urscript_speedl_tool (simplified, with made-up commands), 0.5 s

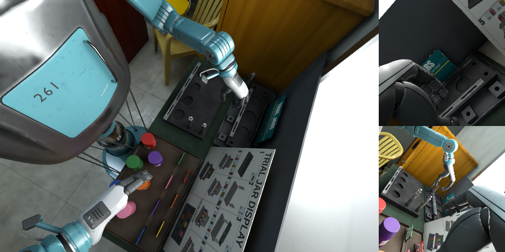R -120 490 -1, 24 94 24, 66 -34 67, 96, tips 15 -12 123, 21 106 124, 4 106 125. L 199 564 319, 1 100 0, -88 1 48, 33, tips 15 -22 124, 22 -71 125, 4 -71 126. Base. Camera 1578, 7 93 36, 100 -7 0

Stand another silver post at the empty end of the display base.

right: speedl(in_tool([0.000, 0.000, 0.000, 0.00, 0.00, 0.00]), a=5)
right: rq_move(0)
right: set_thumb([0.000, 0.000, 0.000])
right: set_index([0.000, 0.000, 0.000])
right: set_middle([0.000, 0.000, 0.000])
left: speedl(in_tool([-0.116, -0.047, -0.006, -0.01, 0.01, -0.67]), a=5)
left: rq_move(166)
left: set_thumb([0.000, 0.000, 0.000])
left: set_index([0.000, 0.000, 0.000])
left: set_middle([0.000, 0.000, 0.000])
set_base([0.000, 0.000, 0.000])
